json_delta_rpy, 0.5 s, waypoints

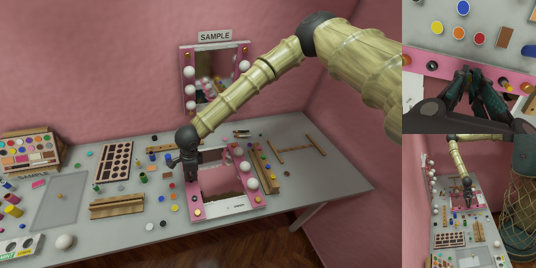R 574 -291 868, 0 0 -100, 73 -68 0, 11. Camera 284 7 1541, 43 -55 -72, -79 -61 0

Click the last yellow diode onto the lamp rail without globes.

{"arm": {"position": {"x": 1.9, "y": -0.4, "z": 14.4}, "rotation": {"roll": -0.1, "pitch": 0.2, "yaw": 0.0}, "grip": 0.20}}
